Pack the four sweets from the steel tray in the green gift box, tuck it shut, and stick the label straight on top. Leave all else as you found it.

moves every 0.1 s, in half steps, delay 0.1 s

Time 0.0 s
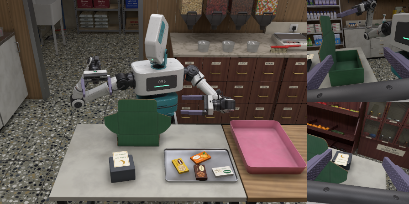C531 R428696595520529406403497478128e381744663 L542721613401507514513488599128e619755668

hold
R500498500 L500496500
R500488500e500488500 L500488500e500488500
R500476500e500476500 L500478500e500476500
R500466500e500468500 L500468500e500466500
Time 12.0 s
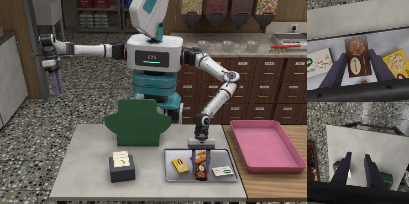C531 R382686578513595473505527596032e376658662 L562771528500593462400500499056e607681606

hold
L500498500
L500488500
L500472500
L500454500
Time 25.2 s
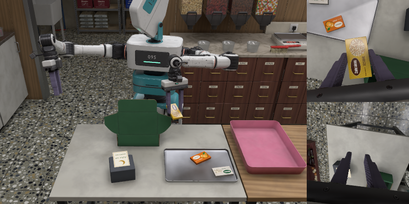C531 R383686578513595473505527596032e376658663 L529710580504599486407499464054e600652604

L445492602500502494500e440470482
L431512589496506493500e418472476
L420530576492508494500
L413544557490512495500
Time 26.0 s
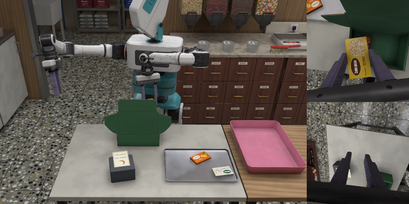C531 R382686578513595473505527596032e376658663 L496722609509596473402503478054e561646597

L406572486486524502500e411532510
R500500500 L416572477487522504500
L427568474488520503500
L449556477490516503500
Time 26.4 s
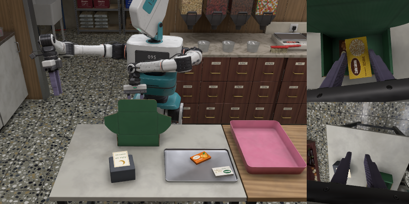C531 R382686578513595473505527596032e376658663 L476738606504592462400501494054e540653599

L473542485495510504500
L489522491
hold
hold
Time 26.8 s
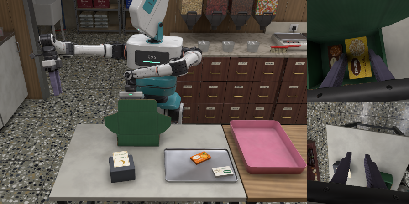C531 R382686578513595473505527596032e376658663 L471745603500591459400500500054e534658600

hold
L500514500
L499532498
L496552495
L498568492
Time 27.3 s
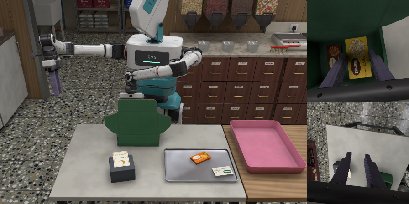C531 R382686578513595473505527596032e376658663 L471749603500591459400500500054e534660600

L497574488
L497572488
L496558493
L496542495500500500512e491522505
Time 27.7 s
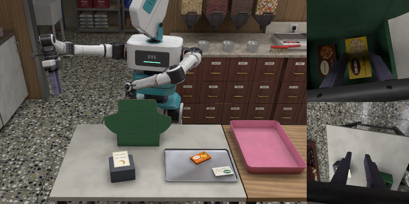C531 R382686578513595473505527596032e376658663 L470765601500591459400500500054e531670600

L499526496e491510505
L500514500
L500506500
L500502500
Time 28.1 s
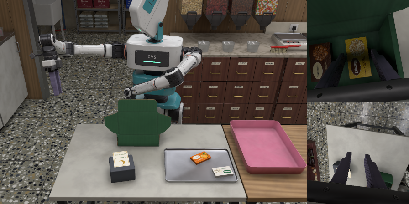C531 R382686578513595473505527596032e375658663 L469771600500591459400500500066e530673601

hold
hold
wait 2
L501492502
L501482502
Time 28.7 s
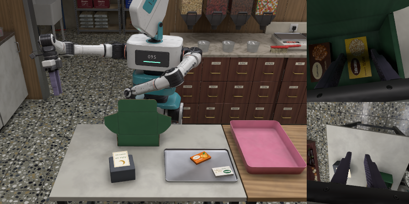C531 R382686578513595473505527596032e375658663 L469772600500591459400500500066e530674601

L501468504
L502454508
L505430511
L508412512500500500540
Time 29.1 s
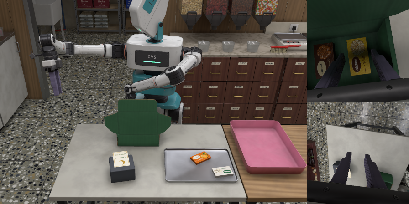C531 R382686578513595473505527596032e375658663 L470765601500591459400500500066e531670600

L524410516504498499540
L546418520510494497540
L575438520517492495540e570458483
L597458519523492493536
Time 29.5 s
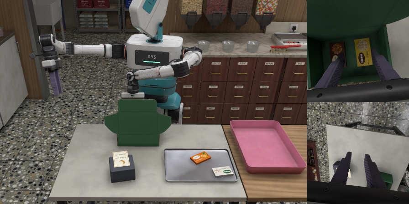C531 R382686578513595473505527596032e375658663 L475745605501593462400500498076e538658598

L610472518525494493500
L613478515525494493500
L614480512525494493500
L614482510523494493500e621494508
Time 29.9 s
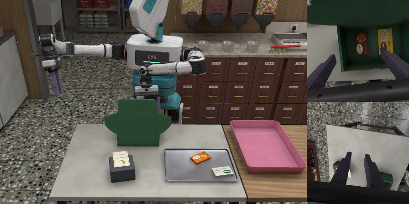C531 R382686578513595473505527596032e376658663 L498738608506598479400505494112e561654594

L616486503521496492500
L616488497519496492500
L615490487516496491500
L612494477512496492500
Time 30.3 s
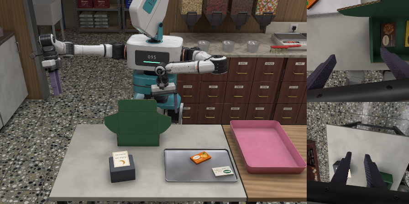C531 R382686578513595473505527596032e376658663 L523734609511599494401510492112e588654598

L607502460504494493500e598512550
L599508441496490495500e582508553
L584516423486486496500
L569524409479482498500
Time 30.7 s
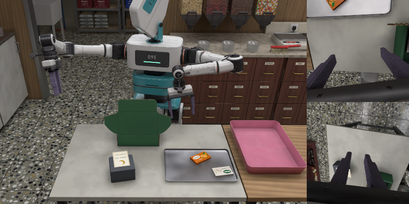C531 R382686578513595473505527596032e376658663 L546734601514599498402514488112e611657610

L554532401475480499500
L541538400473478500500
L533544400471474500500
L527548402471474502500
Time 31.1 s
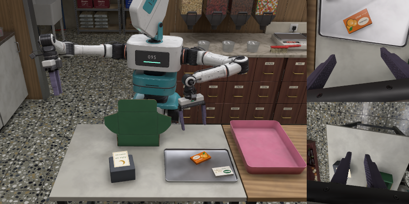C531 R382686578513595473505527596032e376658663 L559740580516597484405511471112e618662615

L524552412474476504500e491518490
L520554425478478502500
L512546449484484501500
L509538472492490500500
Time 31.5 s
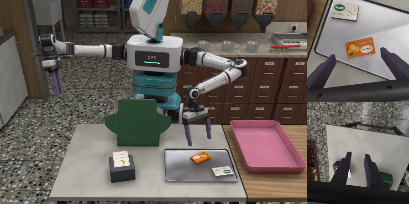C531 R382686578513595473505527596032e376658662 L565751561519593470412502453112e617666613

L503522489
L499508496498498501500
hold
hold
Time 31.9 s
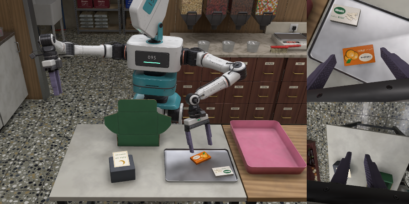C531 R382686578513595473505527596032e376658662 L566756557520592467414500448112e615669612

L501512498
L503528495
L506544492
L506554492498500501497
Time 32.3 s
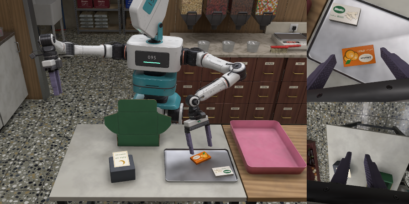C531 R382686578513595473505527596032e376658662 L566759557520592467415500448112e615670611

L506550492
L505536494
L503524497500500500497
L501514498
